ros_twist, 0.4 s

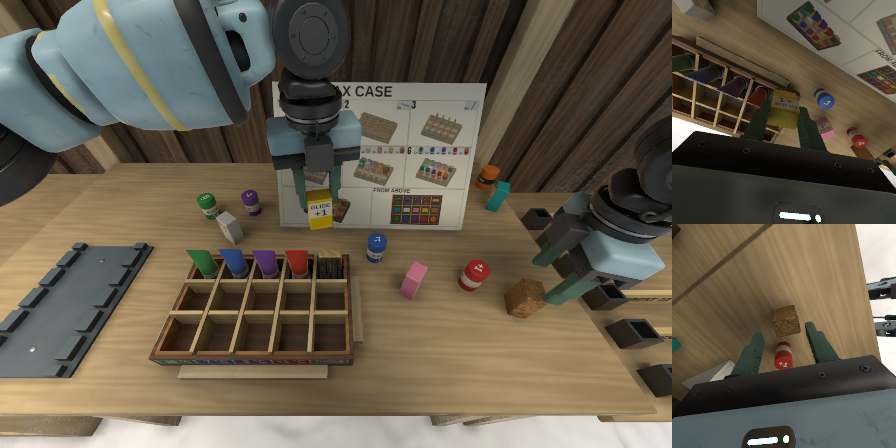R 405 -326 98, 0 -1 -100, -96 29 0, 57. L 505 27 174, 1 0 -100, 22 -98 0, 37. Base. Head 0 47. Camera 215 0 423, 68 0 -73, 0 -100 0

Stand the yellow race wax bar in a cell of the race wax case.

right_twist: {linear: {x: 0.000, y: 0.000, z: 0.000}, angular: {x: 0.00, y: 0.00, z: 0.00}}
right_gripper: {position: 0.057}
left_twist: {linear: {x: -0.204, y: 0.077, z: -0.020}, angular: {x: 0.01, y: 0.01, z: -0.45}}
left_gripper: {position: 0.034}
cmd_vel: {linear: {x: 0.000, y: 0.000}, angular: {z: 0.000}}
head: {pan: 0.00, tilt: 0.00}
